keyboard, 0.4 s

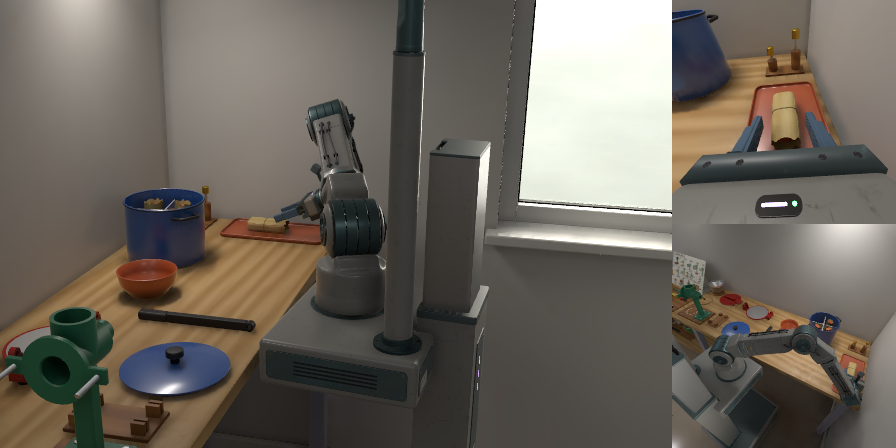R -142 682 2180, -89 41 21, 23 0 97, 61. Base. Camera 1590, 0 31 95, 100 -1 0

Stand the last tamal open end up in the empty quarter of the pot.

> d1 f31
